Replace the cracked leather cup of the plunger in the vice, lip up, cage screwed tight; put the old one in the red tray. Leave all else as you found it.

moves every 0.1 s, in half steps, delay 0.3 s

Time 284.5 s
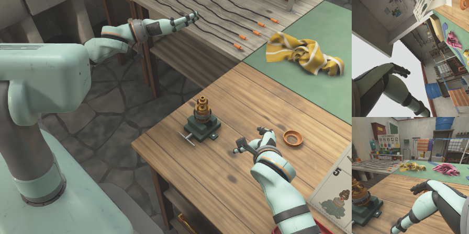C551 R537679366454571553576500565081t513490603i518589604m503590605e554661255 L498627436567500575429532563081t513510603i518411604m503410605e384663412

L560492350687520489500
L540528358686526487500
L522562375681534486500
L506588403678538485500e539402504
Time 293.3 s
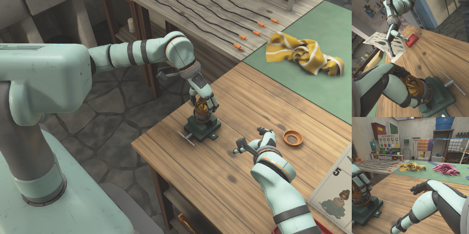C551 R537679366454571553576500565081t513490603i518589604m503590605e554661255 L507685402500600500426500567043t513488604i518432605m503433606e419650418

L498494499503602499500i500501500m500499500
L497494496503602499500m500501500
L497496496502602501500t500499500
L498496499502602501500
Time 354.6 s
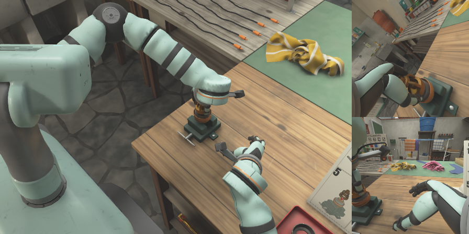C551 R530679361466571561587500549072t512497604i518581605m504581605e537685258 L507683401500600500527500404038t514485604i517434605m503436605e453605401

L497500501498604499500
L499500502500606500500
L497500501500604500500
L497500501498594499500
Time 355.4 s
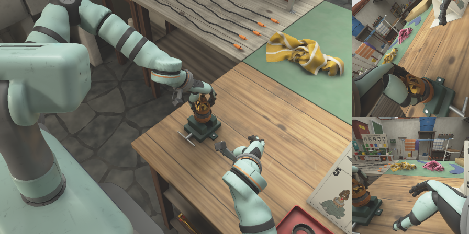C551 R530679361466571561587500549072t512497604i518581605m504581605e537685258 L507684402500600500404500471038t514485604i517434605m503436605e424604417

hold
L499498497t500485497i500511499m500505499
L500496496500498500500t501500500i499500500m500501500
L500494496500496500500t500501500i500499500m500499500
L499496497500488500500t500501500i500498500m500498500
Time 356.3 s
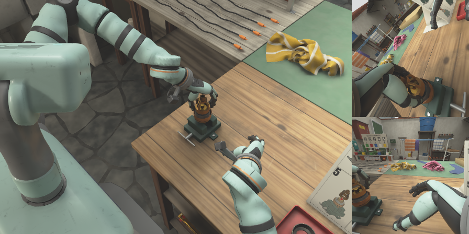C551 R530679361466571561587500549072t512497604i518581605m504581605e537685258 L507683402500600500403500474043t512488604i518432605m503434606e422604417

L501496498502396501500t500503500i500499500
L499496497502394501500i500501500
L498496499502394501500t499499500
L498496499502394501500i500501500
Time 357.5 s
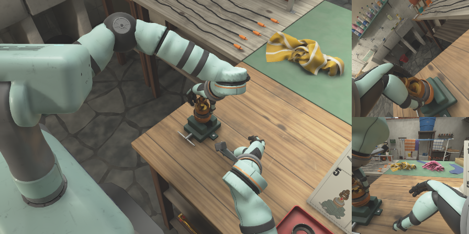C551 R530679361466571561587500549072t512497604i518581605m504581605e537685259 L507683402500600500583500444052t513493604i518429605m503429606e458609397

L497498498500398500500
L496498500500398500500
L496498500500398500500
L496498500500396500500
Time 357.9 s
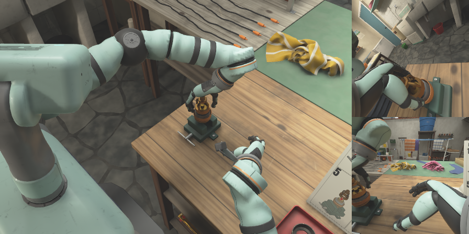C551 R530679361466571561587500549072t512497604i518581605m504581605e537685259 L508683402500600500598500521052t513493604i518429605m503429606e462619395

L495498502501396498500
L494498499499398497500
L496498500499396497500e408564554
L496496500499396497500
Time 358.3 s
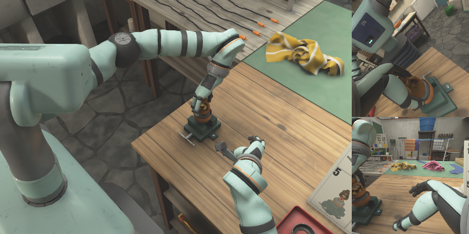C551 R530679361466571561587500549072t512497604i518581605m504581605e537685258 L508683402499600501553500585052t513493604i518429605m503429606e455627402

L498496499499396497500
L499496497500398496500
L499496497502410497500
L499494497500426496500
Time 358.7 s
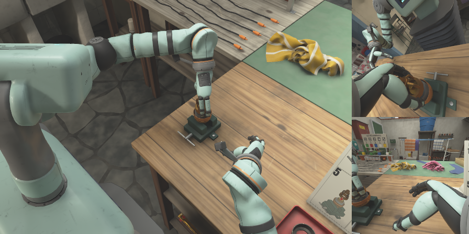C551 R530679361466571561587500549072t512497604i518581605m504581605e537685258 L507684402498600500477499597052t513493604i518429605m503429606e436639415

L499494497499458497500
L499496497499486497500
hold
hold
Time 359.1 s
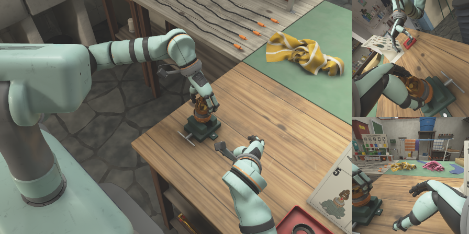C551 R530679361466571561587500549072t512497604i518581605m504581605e537685259 L507683402500600500424500565052t513493604i518429605m503429606e420648419

L498496499500502500500t500497500i500502500m501503499
Lt500495500i500505500m501505499
L499498497500504500500t500495500m500505500
Lt500495500i500505500m500505500
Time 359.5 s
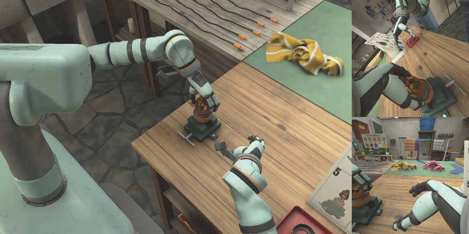C551 R530679361466571561587500549072t512497604i518581605m504581605e537685259 L507683402500600500422500563052t513493604i518429605m503429606e418649419

L499496497500504500500t500496500i500499500m500505500
L498496499500512500500t500494500i500504500m500502500
L498498499502536501500t501479496i500514498m500506499
L497498498502562501500t503466489i499524494m500511497
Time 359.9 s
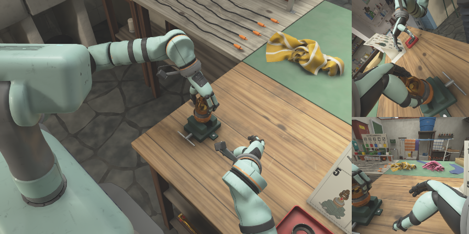C551 R530679361466571561587500549072t512497604i518581605m504581605e537685259 L507683402500600500424500565042t513488604i518433606m503434605e419649419

L497498496500584500500t503464487i499525493m501513496
L499498497500598500500t503467488m501514496
L499498497500604500500t503471491i500522495m501512497
L497498496502604501500t503475493i500518496m501510498
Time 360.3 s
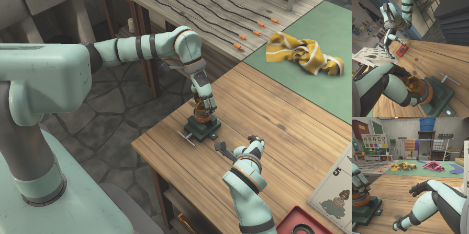C551 R530679361466571561587500549072t512497604i518581605m504581605e537685259 L507683402500600500451500587038t512485604i517434605m503435605e424645418

L497498498503604499500t502480495i500515497m501508498
L497498498502606501500t502485497i500511498m501506499
L497496498502606501500t501488498i500508499m500504499
L497496498503604499500t501490499i500507499
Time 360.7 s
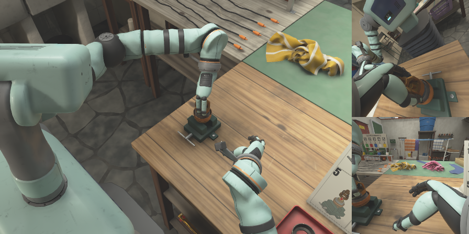C551 R530679361466571561587500549072t512497604i518581605m504581605e537685259 L507684402500600499527500596038t512486604i517435605m503436605e444634411

L496496500503604499500t500489498
L496496500502606501500t500484497i500511498m501506498
L496496500502606501500t501479496i500514498m501507499
L496496500502604501500t501477495i499515497m501508498
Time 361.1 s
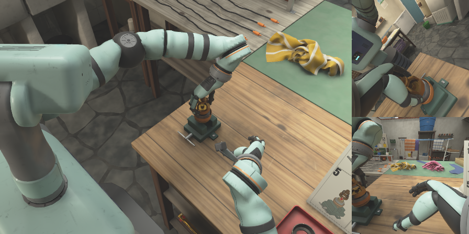C551 R530679361466571561587500549072t512497604i518581605m504581605e537685259 L507683402501600499588500548039t513487604i518434605m503436605e459624399

L497496501500604500500i499515497e487466507
L497496501500604500500t501478495
L497496501501604498500t501479495i500514497
L497496501501602498500t502480496i500513498
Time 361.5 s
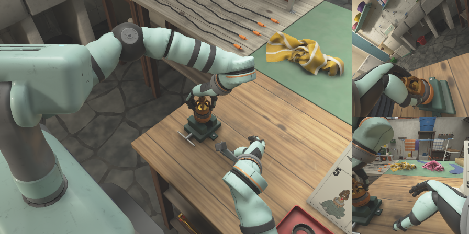C551 R530679361466571561587500549072t512497604i518581605m504581605e537685259 L507684402500600500595500469038t513486604i518435605m503436605e462615394

L497496501500602500500t502481496m501507498e456476533
L497496501500602500500i499512498
L497496501500602500500t502482496i499511498m500506498
L497496501500602500500t502483497
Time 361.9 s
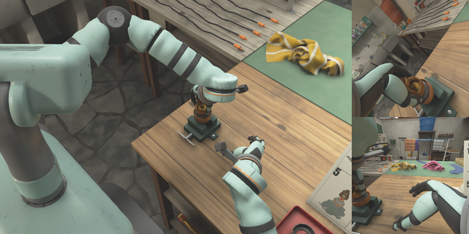C551 R530679361466571561587500549072t512497604i518581605m504581605e537685258 L507684402500600500543500410038t512486604i518435605m503436605e456606399

L497496501498602499500t501483497m500506499
L498496499498602499500t501482497
L498496499498604499500t500481496i500512498
L498496499498602499500
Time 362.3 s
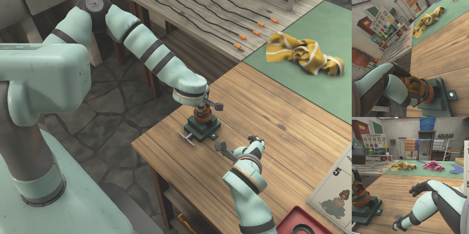C551 R530679361466571561587500549072t512497604i518581605m504581605e537684258 L507684402500600501465500406039t513487604i517435605m503436605e443602407

L498496499498588499500
L497496501498572499500t501483497m501507498
L500496500498542499500
L500496500
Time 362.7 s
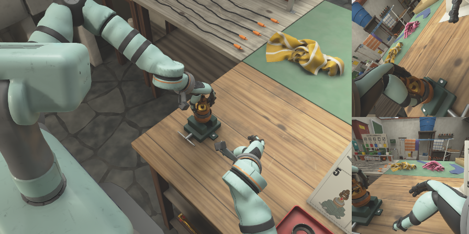C551 R530679361466571561587500549072t512497604i518581605m504581605e537684258 L507684402500600500409500458039t512486604i518434605m503435606e427603416

hold
hold
L498496499500498500500t501486498i499509499m501505499
L498496499500496500500t500495500i500503500m500502500
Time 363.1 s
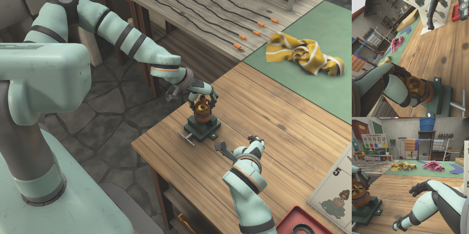C551 R530679361466571561587500549072t512497604i518581605m504581605e537684258 L507684402500600500401500483039t512486604i518435605m503436605e422603417

L498496499500494500500t500501500i500499500m500499500
L497496498500490500500t500501500i500499500m500499500
L497498498500466500500t500501500i500498500m500498500
L498498499500438500500t500502500i500498500m500498500
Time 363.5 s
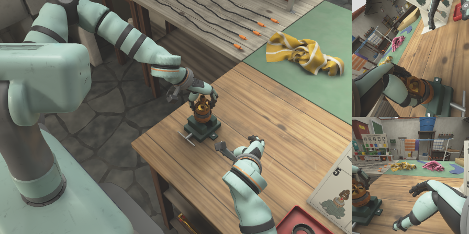C551 R530679361466571561587500549072t512497604i518581605m504581605e537684258 L507684402500600500402500481040t512487605i518434606m503435606e422603417

L498498499500414500500t500505500i500495500m500495500
L499498497502400501500
L501496498502396501500t501503500i500498500
L501496498502396501500t501501500
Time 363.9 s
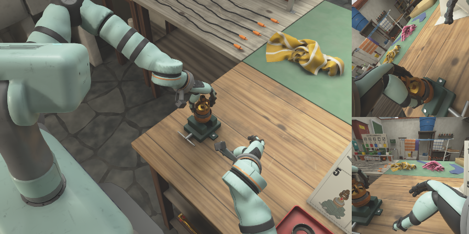C551 R530679361466571561587500549072t512497604i518581605m504581605e537684258 L507684402500600499414499449045t512490605i518431606m503432606e425604417

L498498499502396501500i500501500
L497498498502394501500
L497496498502394501500
L497496498502396501500
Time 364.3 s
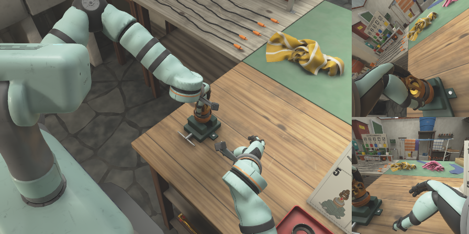C551 R530679361466571561587500549072t512497604i518581605m504581605e537684258 L507684402500600499475499403052t513493605i518428606m503429606e440603410

L497498496502396501500
L498498499500396500500
L498498499500396500500
L497498498500398500500
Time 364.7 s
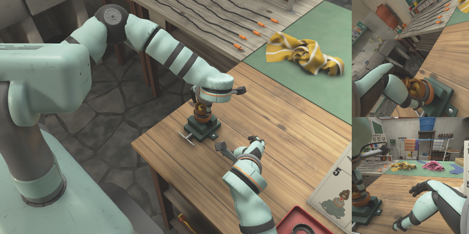C551 R530679361466571561587500549072t512497604i518581605m504581605e537684258 L507684402500600500553500415052t513493605i518429606m503429606e454606401

L496498500500398500500
L497496501500398500500
L498498499500398500500
L496498500500398500500e486548522
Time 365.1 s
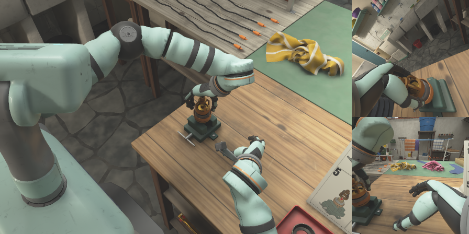C551 R530679361466571561587500549072t512497604i518581605m504581605e537684258 L507684402500600500598500479052t513493605i518429606m503429606e461614395

L494498499500398500500
L493500501500398500500
L495498502499398497500
L496498500499398497500
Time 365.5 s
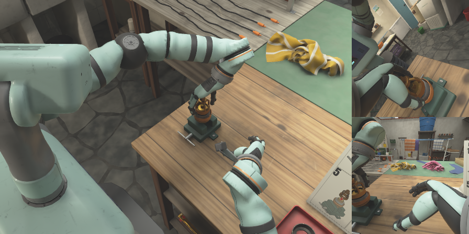C551 R530679361466571561587500549072t512497604i518581605m504581605e537685258 L508684402500600500583500556052t513493605i518429606m503429606e461623397

L497496498501398498500
L497496498501396498500
L498496499499396497500
L498496499500398496500
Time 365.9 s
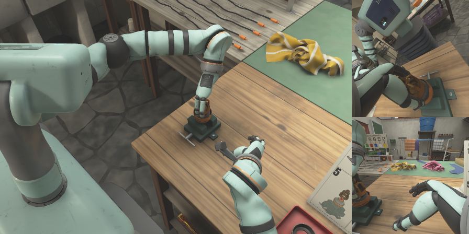C551 R530679361466571561587500549072t512497604i518581605m504581605e537685258 L507684402499600500519500598052t513493605i518429606m503429606e447633409

L498496499500410496500
L499494497500428496500e447538505
L499494497499458497500
L499496497499486497500
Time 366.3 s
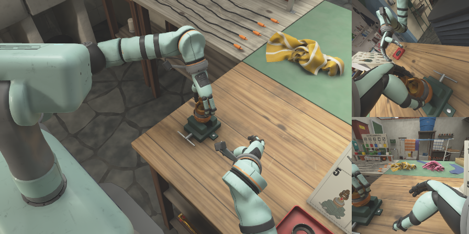C551 R530679361466571561587500549072t512497604i518581605m504581605e537685258 L507684402499600500444499583052t513493605i518429606m503429606e427645417

hold
hold
L499498497500502500500t500498500i500502500m500503500
Lt500496500i500504500m500505500
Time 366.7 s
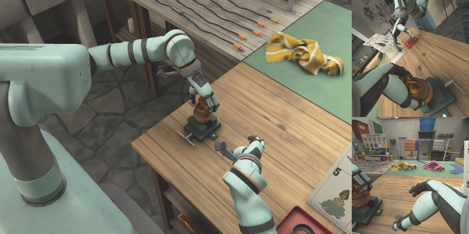C551 R530679361466571561587500549072t512497604i518581605m504581605e537685259 L507684402500600500424500565052t513493605i518429606m503429606e419650418

L498498499502504501500t500496500m500505500
Lt500496500i500504500m500506500
L499496497500504500500t500496500i500502500
L498496499500512500500t500496500i499500500m500500499
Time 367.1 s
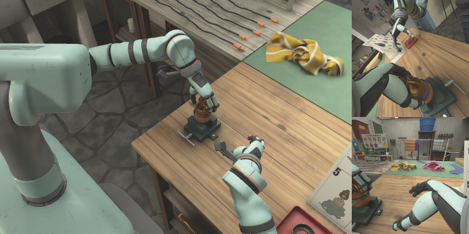C551 R530679361466571561587500549072t512497604i518581605m504581605e537685259 L507684402500600500425500566046t513491605i518431606m503432606e419650418

L497498498500536500500t500494499i499505499m500503499
L497498498500562500500t501479495i499515497m500509497
L498498499500584500500t502466489i500525494m501515496
L499498497500598500500t503465488i500526493m501515496
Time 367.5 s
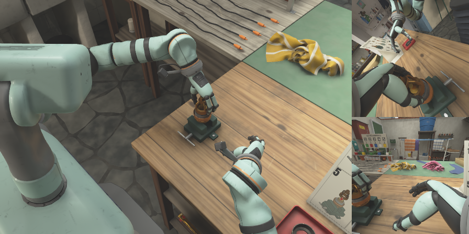C551 R530679361466571561587500549072t512497604i518581605m504581605e537685259 L507684402500600500431500573042t513488605i518432606m503434606e421649418

L499496497500602500500t502468489i500524494m501514496
L497496498501604498500t502471491i499520495m500512497
L497496498503604499500t502477494i499516497m500509498
L497496498503604499500t502482497i499512498m501507499
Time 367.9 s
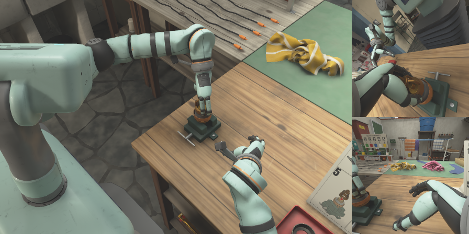C551 R530679361466571561587500549072t512497604i518581605m504581605e537685259 L507684402500600499491501600038t513486604i518435605m503436605e434640415

L498496499502604501500t502486498i499509499m501505499
L497496498502604501500t501490498i499507499m501504499
L497496498503606499500t500492499i500506499m500504499
L496498500503606499500t499490499i500507499m500505499
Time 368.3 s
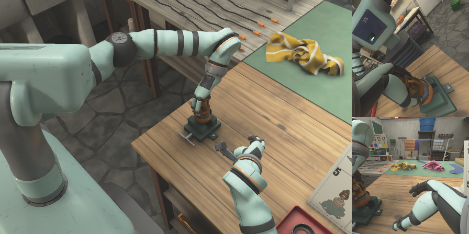C551 R530679361466571561587500549072t512497604i518581605m504581605e537685259 L507684402500600499564500577039t513486604i518435605m503435605e453628405

L496496500502606501500t499485497i500511498m500507498
L496496500502604501500t500480496i499514498m501508498
L496496500503604499500t500479495e488466509
L496496500500604500500
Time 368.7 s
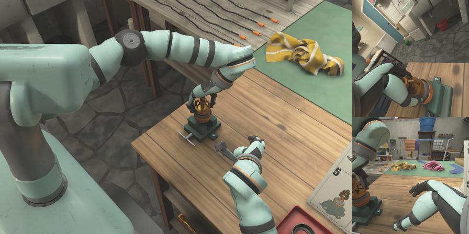C551 R530679361466571561587500549072t512497604i518581605m504581605e537685259 L507684402500600499600500507040t513487605i518434605m503435606e462620395

L497496501500604500500
L497496501500602500500t501481496i500512498
L496496500500602500500
L497496501500602500500t501482497i500511498m500506499e449482538
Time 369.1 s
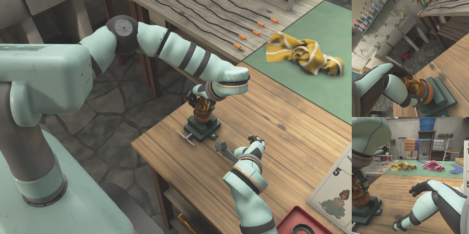C551 R530679361466571561587500549072t512497604i518581605m504581605e537685258 L507684402500600500574500433039t513487604i517435605m503436605e459611397

L497496501498602499500t500483497i500510498
L497496501498602499500t500484497i500509498
L497496501498602499500t500485497
L498496499498602499500m501505499
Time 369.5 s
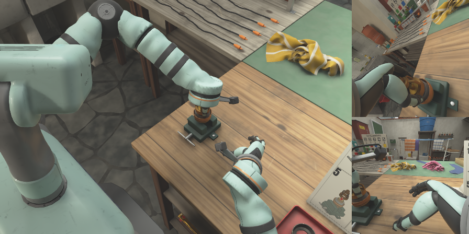C551 R530679361466571561587500549072t512497604i518581605m504581605e537685258 L507684402500600500504500400039t513487604i518435606m503436605e450604403

L498496499498602499500t500484497
L497496501498600499500t500483497i499511498m500506498
L497496501498590499500t501481496i499512498m500507498
L497496501498572499500
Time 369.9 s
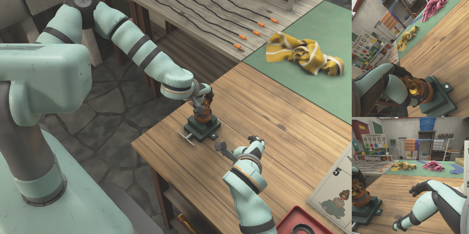C551 R530679361466571561587500549072t512497604i518581605m504581605e537685258 L507684402499600500431500427039t513487604i518435605m503436606e435603412

L497496501498540499500
L497496501498512499500m501508498
L498496499
hold
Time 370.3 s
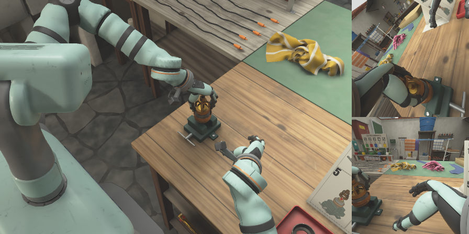C551 R530679361466571561587500549072t512497604i518581605m504581605e537685258 L507684402499600501402500481039t513486604i518434605m503435605e423604417

Lt500487498i500510499m500506499
Lt500495500i500503500m500502500
L498496499500498500500t500501500i500499500m500499500
L498496499500494500500t500501500i500499500m500499500
L498496499500488500500t500501500i500498500m500498500
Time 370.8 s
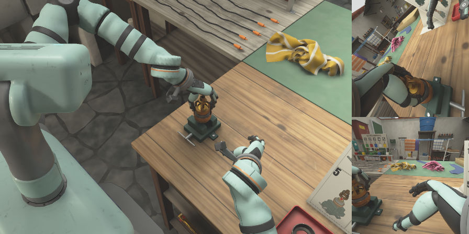C551 R530679361466571561587500549072t512497604i518581605m504581605e537685259 L507684402500600500401500483039t513486604i518434605m503435606e422604417

L498498499500466500500t500502500i500498500m500498500
L498498499500438500500t500505500i500495500m500495500
L499496497500416500500t500504500
L499496497502402501500i499499500e571488471
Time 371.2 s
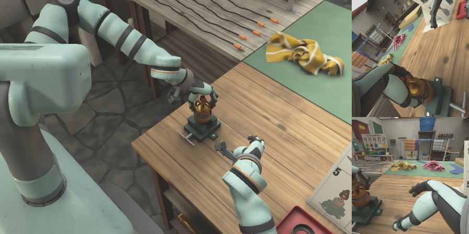C551 R530679361466571561587500549072t512497604i518581605m504581605e537685259 L507684402500600500403500474044t513489605i518432605m503433606e422604417

L499498497503398499500
L499496497503396499500t499500500
L498496499502396501500
L498498499501396503500
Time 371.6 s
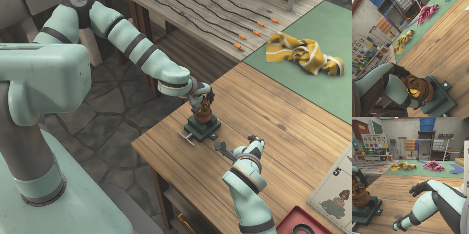C551 R530679361466571561587500549072t512497604i518581605m504581605e537685259 L507684402500600499439499421051t513493605i518428605m503429606e432604414

L498496499502396501500
L499496497502396501500
L497498496500396500500
L497498498500396500500
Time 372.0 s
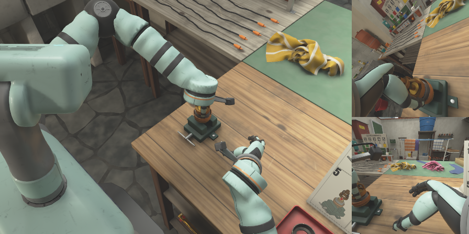C551 R530679361466571561587500549072t512497604i518581605m504581605e537685259 L507684402500600499514499401051t512493605i517429605m503429606e448604405

L498498499500398500500
L498496499500400500500
L496498500500398500500e520548488
L496498500500398500500
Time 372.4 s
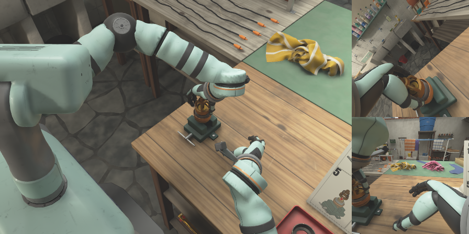C551 R530679361466571561587500549072t512497604i518581605m504581605e537685259 L507684402500600500581500441051t512493605i517429605m503429606e458610397

L496498500500400500500
L496498500500400500500
L496498500500398500500
L496498500500398500500
